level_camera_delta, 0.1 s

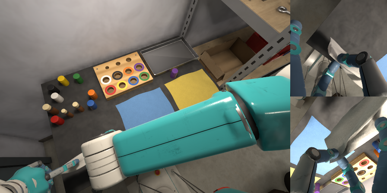R -70 450 39, -9 98 18, -42 -20 88, 0, tips 0 -9 121, 75 0 122, 0 4 119, -76 0 122. L -255 453 -46, -9 98 18, -42 -20 89, 0, tips 0 6 120, 76 0 122, 0 -6 119, -76 0 122. Base. Camera 642, 3 91 40, 100 -4 0

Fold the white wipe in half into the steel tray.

R504499496500500500499t500508496i500500500m500492495r500500500 L504499496500500500501t500494496i500500500m500511493r500500500
